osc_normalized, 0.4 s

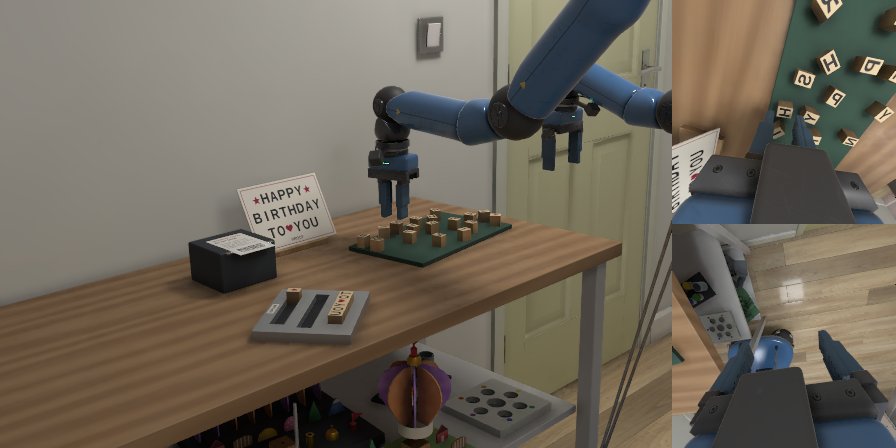R 549 -291 98, 0 0 -100, 0 -100 0, 94. L 636 184 59, 0 0 -100, -98 -20 0, 28. Base. Camera -536 1363 505, 73 -63 -27, -66 -75 -4

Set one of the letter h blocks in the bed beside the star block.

[0.000, 0.000, 0.000, 0.000, 0.000, 0.000, -1.00, -0.004, 0.002, -0.127, 0.000, 0.000, 0.000, 0.39, 0.000, 0.000, 0.000]
